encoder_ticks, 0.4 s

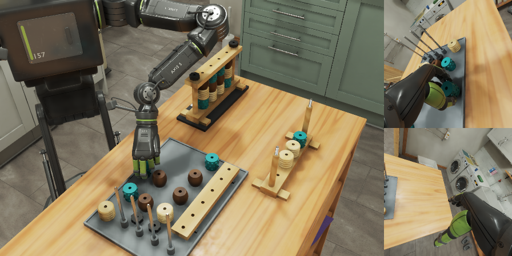R joints 91 33 -55 87 -121 100 -138, 580 -180 341, 0 0 -100, 100 0 0, 96, tips 15 -12 123, 21 106 124, 4 106 125, -13 107 122, -28 104 102. L joints 92 53 -117 120 41 -47 68, 453 163 39, 0 0 -100, -92 38 0, 35, tips 15 -20 125, 24 -70 126, 6 -70 125, -10 -40 64, -21 -40 57. Torso joints 454. Base. Camera 1302 27 938, -71 24 -66, 34 94 -2
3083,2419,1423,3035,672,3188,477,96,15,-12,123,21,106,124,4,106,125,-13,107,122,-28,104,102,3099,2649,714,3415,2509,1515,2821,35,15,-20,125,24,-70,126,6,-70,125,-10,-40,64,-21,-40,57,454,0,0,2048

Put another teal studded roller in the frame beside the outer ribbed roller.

3079,2422,1422,3041,671,3186,480,96,15,-12,123,21,106,124,4,106,125,-13,107,122,-28,104,102,3173,2673,721,3446,2604,1495,2768,19,16,-35,122,23,-61,124,6,-62,123,-10,-40,59,-21,-40,54,456,0,0,2048
